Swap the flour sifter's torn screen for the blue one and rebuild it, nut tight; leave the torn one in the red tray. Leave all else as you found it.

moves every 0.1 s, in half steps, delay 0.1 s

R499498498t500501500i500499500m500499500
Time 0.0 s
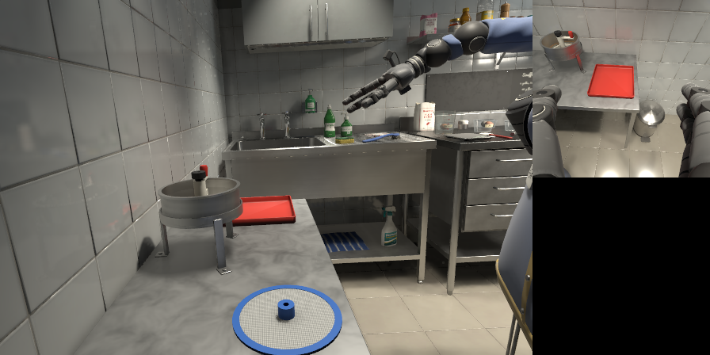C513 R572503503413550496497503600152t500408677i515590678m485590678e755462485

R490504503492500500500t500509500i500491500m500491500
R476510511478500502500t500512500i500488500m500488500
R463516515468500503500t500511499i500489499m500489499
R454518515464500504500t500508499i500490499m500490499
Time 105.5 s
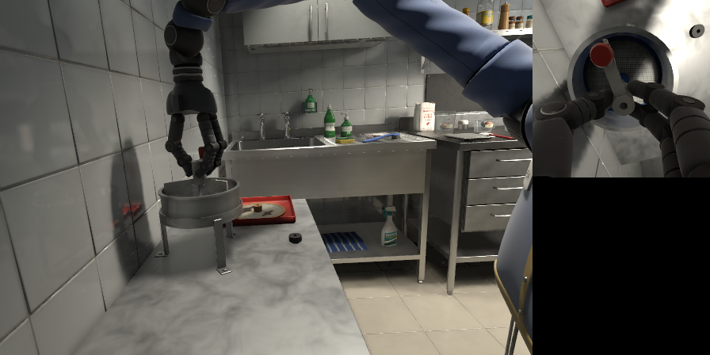C513 R463533425500600500593500463012t500481676i515516677m485515678e559421478

R501540498
R501528498
R503518497
R501512498
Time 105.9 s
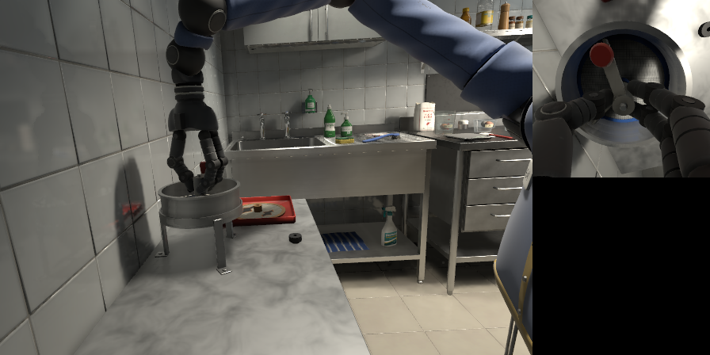C513 R463541425500600500593500463012t500481676i515516677m485515678e557425480

hold
hold
hold
Rt500507498i500495499m500494498
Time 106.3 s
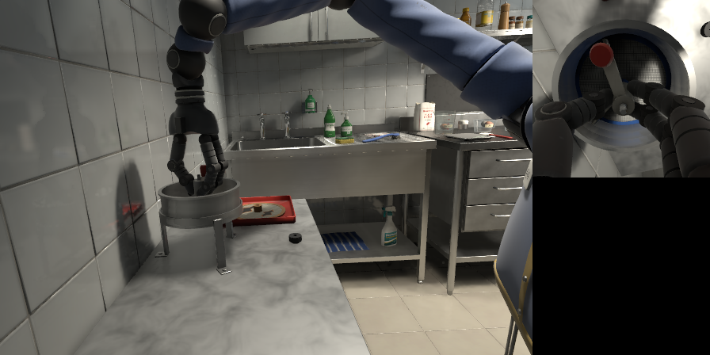C513 R463542425500600500593500463012t500481676i515516677m485515678e556426480

R501496498t500499500i500499500m500499500
Rt500499500i500501500m500501500
Rt500498500i500503500m500503500
Rt500497500i500504500m500504500
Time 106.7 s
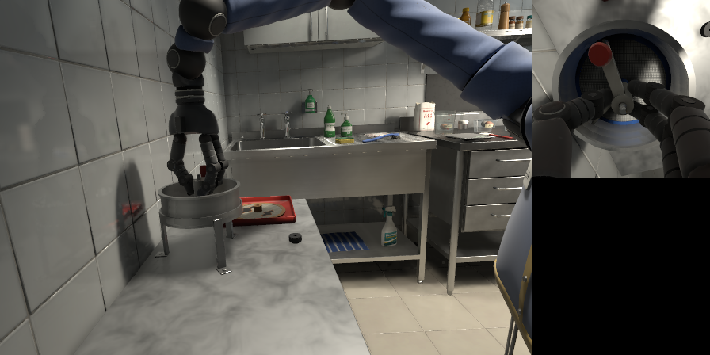C513 R463542425500600500593500463015t500479677i515518678m485516678e556426480

Rt500492500i500509500m500511500
Rt500490500i500511500m500513500
Rm500510500
hold
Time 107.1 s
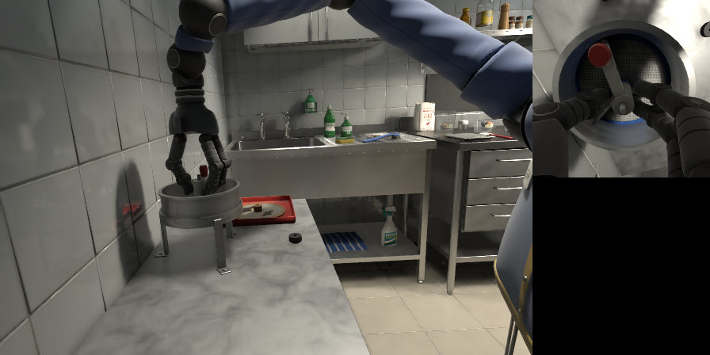C513 R463542425500600500593500463034t500470677i515527678m485527678e556426480

R501494498t500497500i500504500m500503500
R501474498t500496500i500505500m500505500
R503452497t500496500m500504500
R503436497
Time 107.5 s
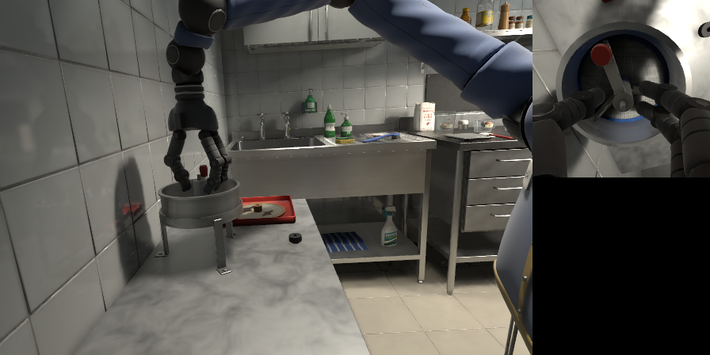C513 R463539425500600500593500463045t500466677i515533678m485533678e557425480

R503432497e519468480
R508438498500498500500
R518454499501494502500
R536474502503488510500
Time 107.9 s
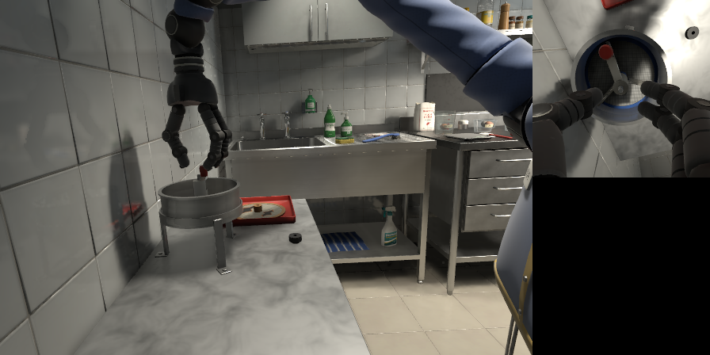C513 R464527425500600500593500463048t500464677i515534678m485534678e562419477

R552490506503480518500
R558498506505474524500
R555504503507472525500
R552506500507472525500
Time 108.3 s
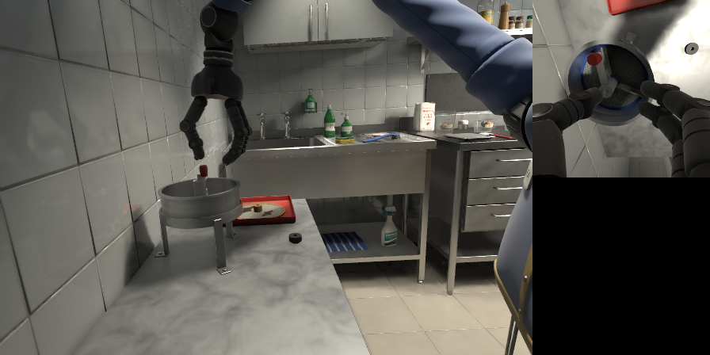C513 R475524427485599502597515479048t500464677i515535678m485534678e574416487

R550510500507474525500e564500550
R551512504509474524500
R553516504510472522500
R555520505513470515500
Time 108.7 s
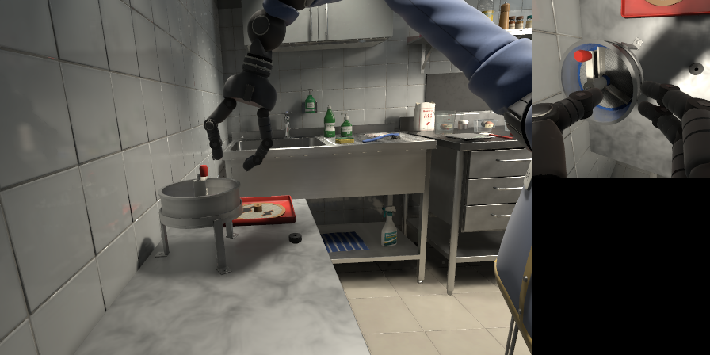C513 R485527428466594503594534500048t500464677i515535678m485534678e588415497

R556526507515468508500
R557530504515468502500
R557534504515466500500e526510524
R554538506516466498500e521510521
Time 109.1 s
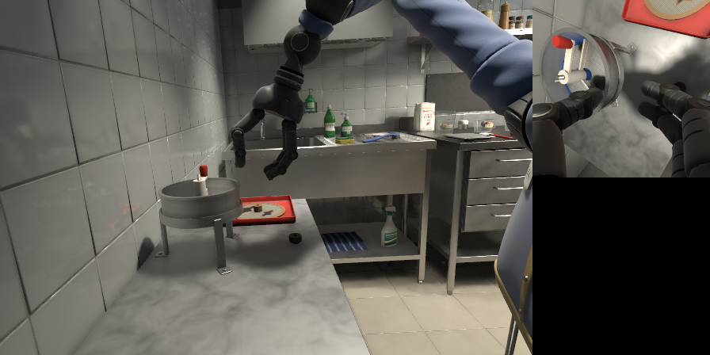C513 R497533430459591504589538526048t500464677i515535678m485534678e596416503

R551540504515466494500e514514521
R545542504513468488500e503516518
R537540504509470481500e491514511
R530540502507472475500
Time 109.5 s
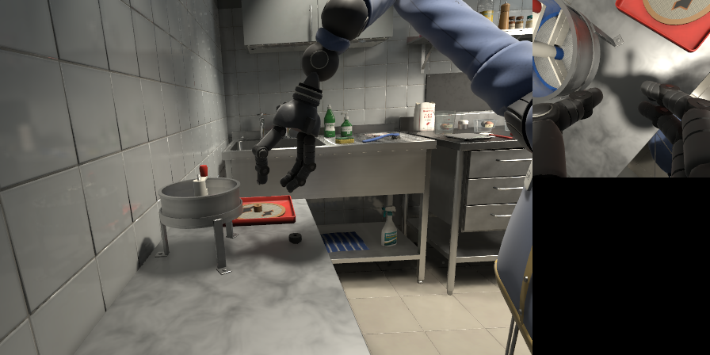C513 R507543431464593503580530551048t500464677i515535678m485534678e599418507

R525540501507472473500
R521540500505474474500
R517542501502474472500
R515546502502474472500
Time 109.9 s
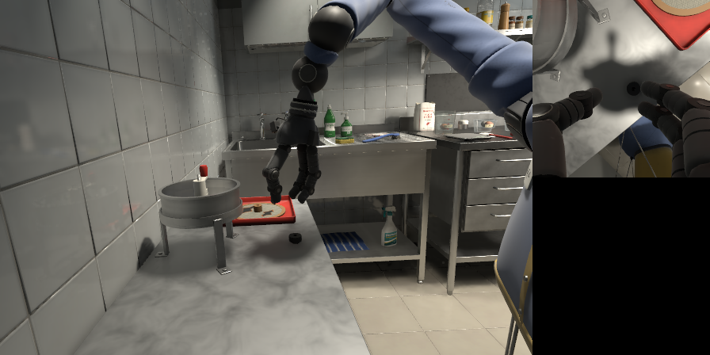C513 R513552432482598502572512568048t500464677i515535678m485534678e593421506

R513546501501476475500e454520490
R508546498498482480500e458520491
R503542497499490488500
R504526499
